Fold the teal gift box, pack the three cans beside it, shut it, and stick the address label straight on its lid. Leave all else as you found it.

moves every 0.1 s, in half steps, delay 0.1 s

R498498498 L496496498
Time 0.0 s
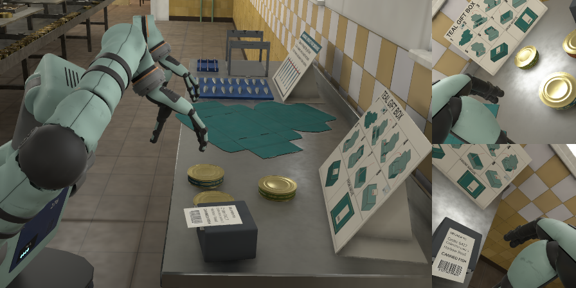C523 R483591468500600500598500478081t513490603i518589604m503590605e442572404 L475601573500600500402500522080t513510603i518411604m503410605e414612607

L498498498
hold
Re504498498 Le496494502
R498498498e504494498 Le492490504
R496498498e504492496 Le490488506
Re506494496 L496498498e490488506
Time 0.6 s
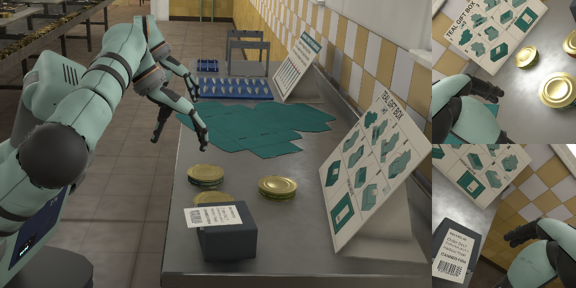C523 R483591468500600500598500478081t513490603i518589604m503590605e443571404 L475601573500600500402500522080t513510603i518411604m503410605e413611607

R498500498e506492496 Le488484506
Re504490496 Le486482505
Re504486496 L498498498e482480505
Re504486496 Le480478507
Re502484496 Le480476507
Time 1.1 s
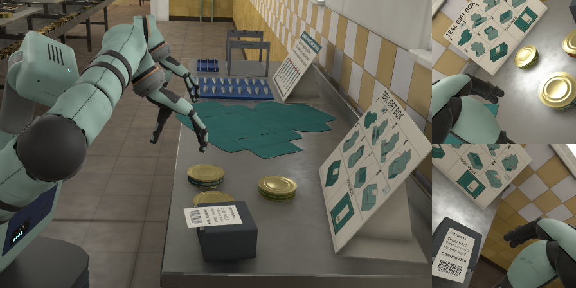C523 R483591468500600500598500478081t513490603i518589604m503590605e443567402 L475601573499600500402500522080t513510603i518411604m503410605e408607609

R498500498e502484496 Le480474507
Re502484496 Le480472507
Re500484496 Le478470505
Re500486498 Le482472505
Re498484498 Le482472505
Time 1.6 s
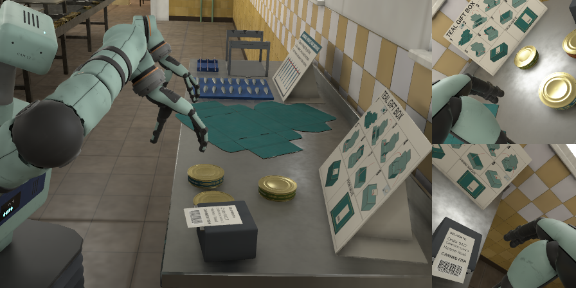C523 R483591468500600500598500478081t513490603i518589604m503590605e443562401 L475601573499600500402500522080t513510603i518411604m503410605e402599611

Re498482498 Le482470505
Re498484498 Le484470505
Re496482500 Le482468505
Re496484500 Le486468503
Re498486500 Le488472504
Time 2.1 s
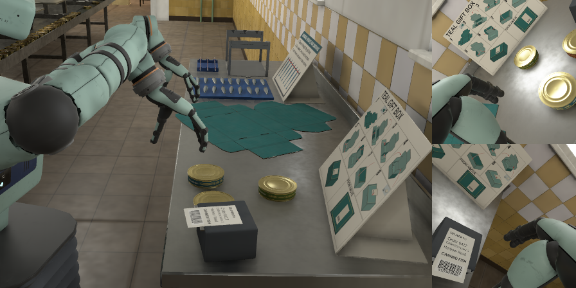C523 R483591468500600500598500478081t513490603i518589604m503590605e442556400 L475601573499600500402500522080t513510603i518411604m503410605e397591612

R498496498e496484500 L498496500e486470503
Re496484500 Le486470503
Re496484500 Le488470504
Re496482502 Le490468504
R496498498e496484502 L496496498e488468504
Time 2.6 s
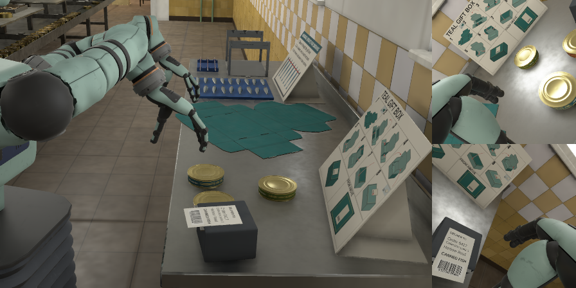C523 R483591468500600500598500478081t513490603i518589604m503590605e440551400 L475601573500600500402500522080t513510603i518411604m503410605e393583613

Re496488502 Le492472502
Re498490502 Le494478502
R498496498e498492502 Le496484502
Re498490502 L498492498e498482502
Re498494502 Le498488500
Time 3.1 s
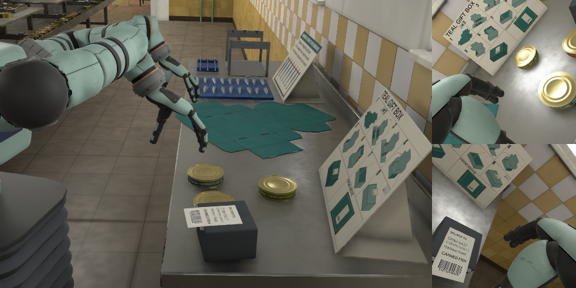C523 R483591468500600500598500478081t513490603i518589604m503590605e439547400 L475601573500600500402500522080t513510603i518411604m503410605e390575614

Re498494502 Le500492500
hold
hold
R498496498
hold
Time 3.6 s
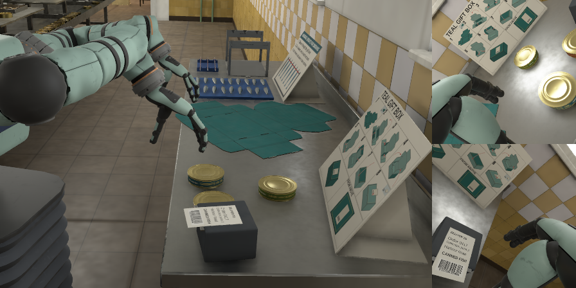C523 R483591468500600500598500478081t513490603i518589604m503590605e439546400 L475601573499600500402500522080t513510603i518411604m503410605e390574614

hold
hold
hold
B500504501
B501510502
B501516503
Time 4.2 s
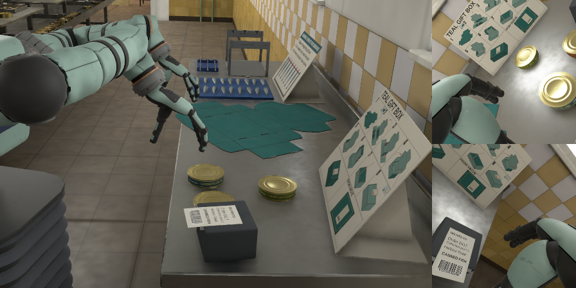C523 R483591468500600500598500478081t513490603i518589604m503590605e439546401 L475601573500600500402500522080t513510603i518411604m503410605e390574615

B501522504
B501528505
B501533507
B502538508
B502543508
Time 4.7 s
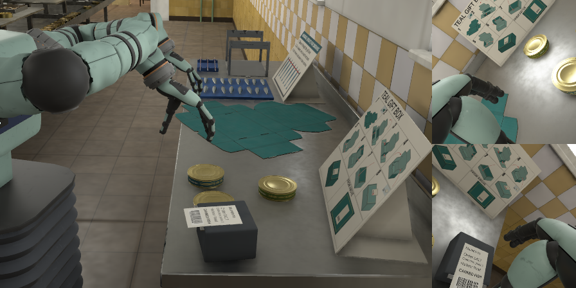C523 R486591481500600500598500480081t513490603i518589604m503590605e444546415 L476601586500600500402500520080t513510603i518411604m503410605e391574628

B502548509
B503553510
B503556511
B502559512
B502563512
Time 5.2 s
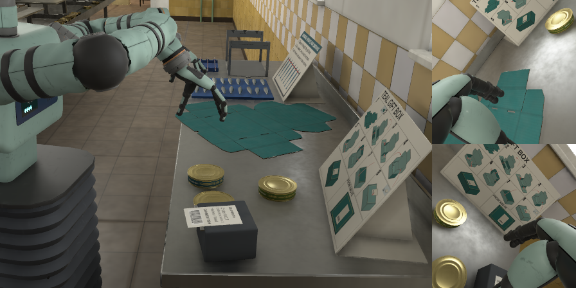C523 R494591514500600500599500484081t513490603i518589604m503590605e454546445 L480601619500600500401500516080t513510603i518411604m503410605e393574655

B503565512
B503566513
B503568513
B503569513
B503570514
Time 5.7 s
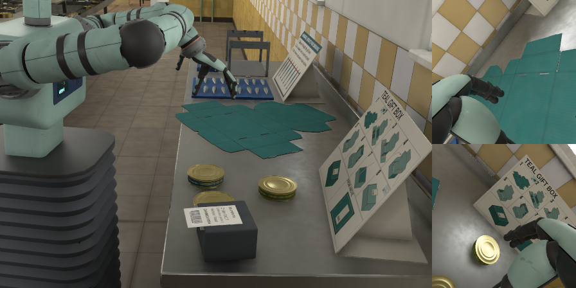C523 R501591556500600500599500488081t513490603i518589604m503590605e464546484 L482601659500600500401500511080t513510603i518411604m503410605e393574691

B503570514
B503569513
B503567513
B502565513
B502563512
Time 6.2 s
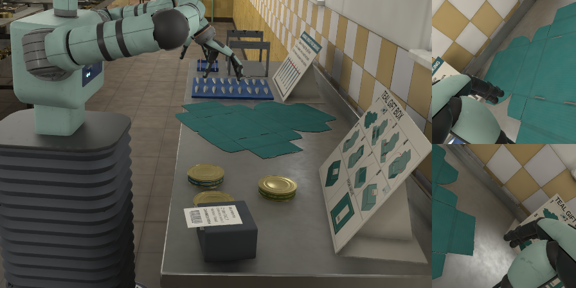C523 R506591600500600500600500494081t513490603i518589604m503590605e474546526 L482601703500600500400500506080t513510603i518411604m503410605e392574730

B503561512
B503558511
B502554510
B502550510
B502545509
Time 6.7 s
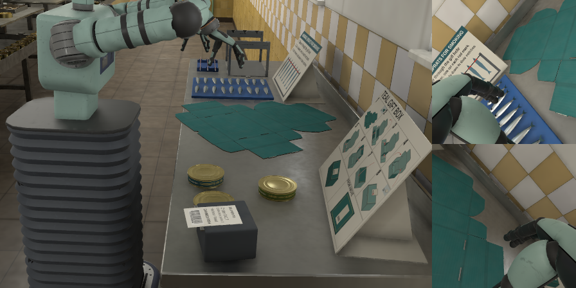C523 R509591635500600500600500498081t513490603i518589604m503590605e480546563 L480601737500600500400500502080t513510603i518411604m503410605e389574763

B502540508
B502535507
B501529505
B501523504
B501518504
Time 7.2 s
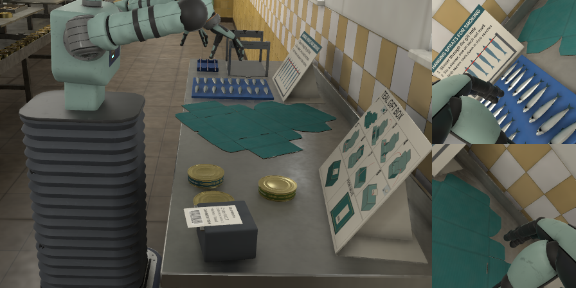C523 R510591663500600500600500501081t513490603i518589604m503590605e483546587 L478601764500600500400500499080t513510603i518411604m503410605e386573784

B501512503
B500506501
hold
hold
hold
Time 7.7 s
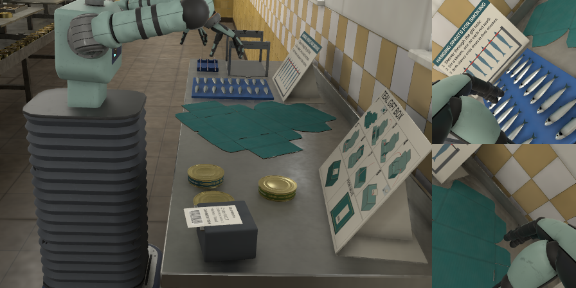C523 R510591670500600500600500502081t513490603i518589604m503590605e483546593 L477601770500600500400500498080t513510603i518411604m503410605e385573790

hold
hold
hold
R498498498502500500500
R502500496506502504500e500500496
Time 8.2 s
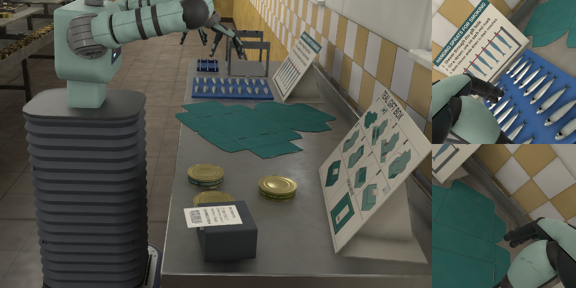C523 R510591670500600500600500502081t513490603i518589604m503590605e483546594 L477601770500600500400500498080t513510603i518411604m503410605e385574789

R506504496510506508500
R508508498516508513500e500502490
R512510500521512515500e499498484
R516510503527516519500e499502480
R520508505535520523500e499504476
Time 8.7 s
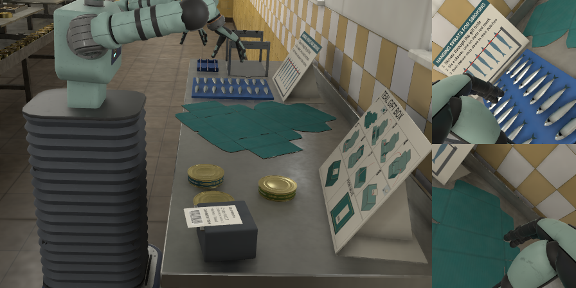C523 R512593670491599512599509496081t513490603i518589604m503590605e483547591 L477601770500600500400500498080t513510603i518411604m503410605e385574789

R524506505543526528500e499508474
R532500505551532532500e499510472
R542490504559540536500e497506470
R554478500569548539500e495510462
R566462497577554539500e494510460
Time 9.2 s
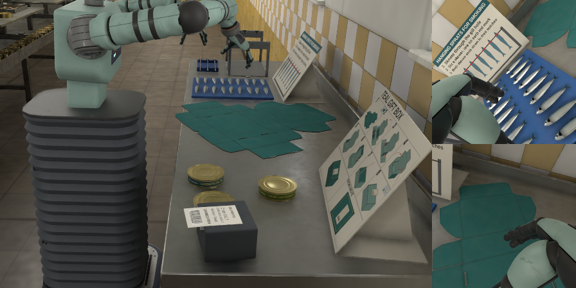C523 R520594674475579557589542480081t513490603i518589604m503590605e483548583 L477601770500600500400500498080t513510603i518411604m503410605e385574789

R568450497582554541500e493516462
R550434508589542537500e495524466
R511422532591518526500e499538474
R466404553594500512500e503548484
R438392556592494502500e504558492
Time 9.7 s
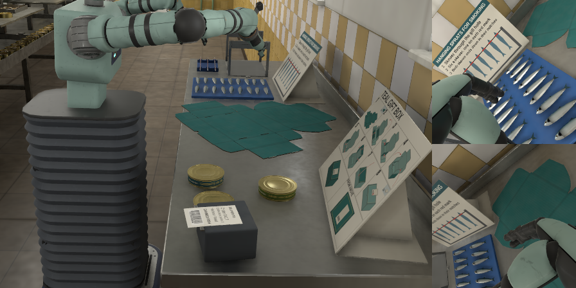C523 R534577679490505599561579502081t513490603i518589604m503590605e481553574 L477601769500600500400500498080t513510603i518411604m503410605e385574789

R437390536586502497500e502568492
R454400504578518501500e500576492
R475422477566532509500e498580496
R498452458549542520500e494584496
R520482441538546542500e492580500
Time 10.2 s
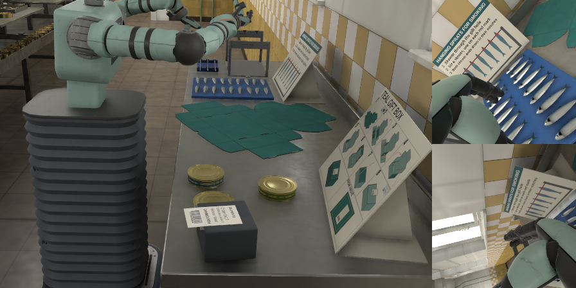C523 R523549685501436577564559549081t513490603i518589604m503590605e481568572 L477601770500600500400500498080t513510603i518411604m503410605e385574789

R551514422541544576500e488578500
R586546401564538615500e484576501
R598572392589532634500e484568503
R586590393601532634500e484560503
R562600402601536626500e482554503
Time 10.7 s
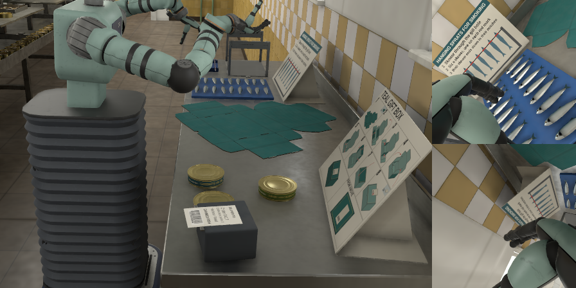C523 R543557660579445527527571565081t513490603i518589604m503590605e478587571 L477601770500600500400500498080t513510603i518411604m503410605e385574789

R537604413594538618500
R513604422586540611500
R493600428574542603500
R479594433560542596500e482532497
R466584437547540590500e484530497
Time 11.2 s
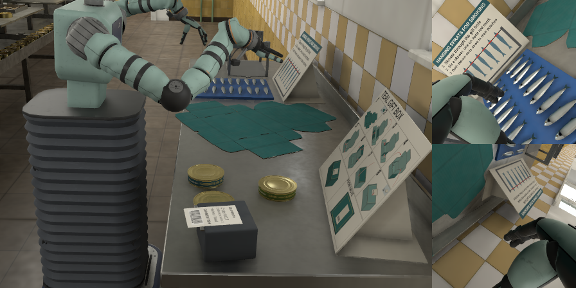C523 R552589635587548486512507599081t513490603i518589604m503590605e472600570 L477601770500600500400500498080t513510603i518411604m503410605e385574789

R458570442537536581500e484524493
R456558448527532571500e486518493
R458544454522528561500e488514494
R461532462516522551500e490512496
R467524469512518541500e492508496
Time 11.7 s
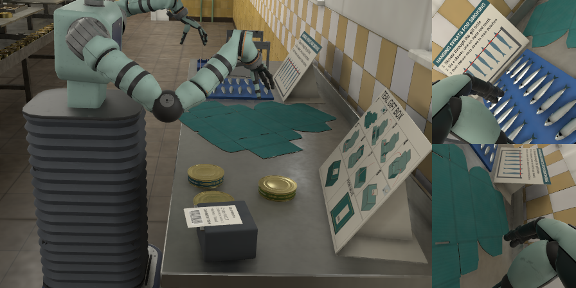C523 R539610621527596493545494589081t513490603i518589604m503590605e467607568 L477601770500600500400500498080t513510603i518411604m503410605e385574789

R475514477509514530500e494506496
R481510483505510520500e496504498
R488504490504506512500e498502500
R494500494
hold
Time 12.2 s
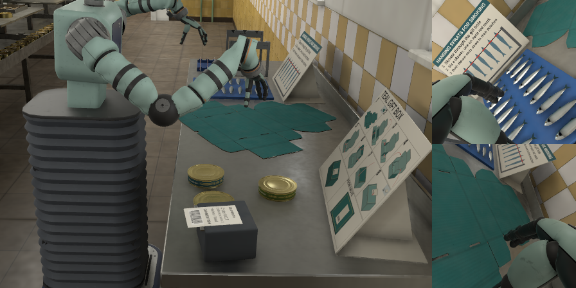C523 R532615615501600500556500583081t513490603i518589604m503590605e465609567 L477601770500600500400500498080t513510603i518411604m503410605e385574789

hold
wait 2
R498496498
R496494498
R496494498
hold
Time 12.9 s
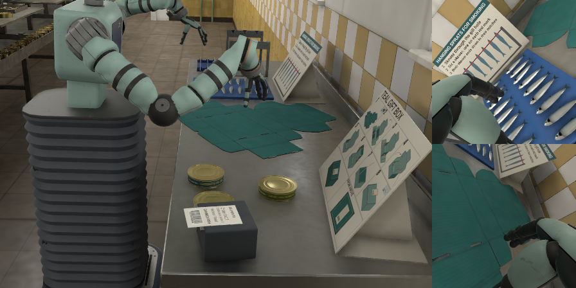C523 R532615615500600500556500583081t513490603i518589604m503590605e465609566 L477601770500600500400500498080t513510603i518411604m503410605e385574789

hold
L536504499499508486500
L574512499497516472500
L588516499497520468500
L590518499497520468500
L590518489497522468500e556550498
